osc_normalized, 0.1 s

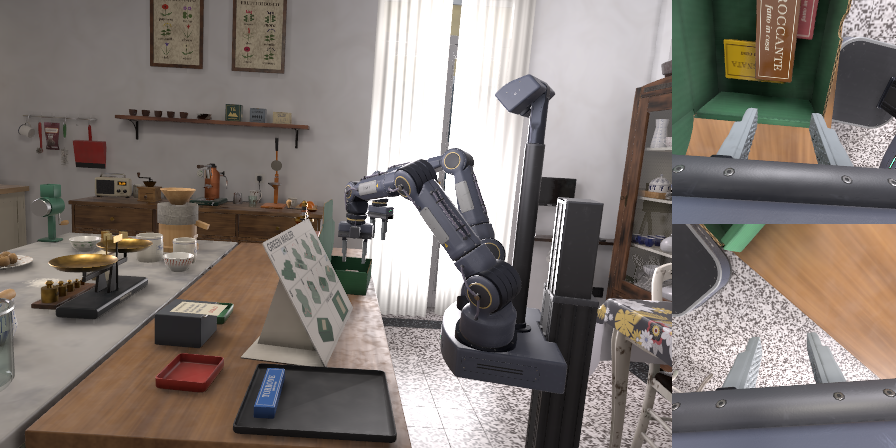R 463 -403 147, 0 1 -100, 86 -51 0, 45. L 485 -84 117, 0 0 -100, -99 -13 0, 53. Base. Camera 158 1449 463, 25 -96 -15, -96 -26 6

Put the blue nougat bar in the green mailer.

[0.000, 0.000, 0.000, 0.000, 0.000, 0.000, 0.18, -0.092, 0.162, -0.005, 0.000, -0.006, 0.004, 0.10, 0.000, 0.000, 0.000]
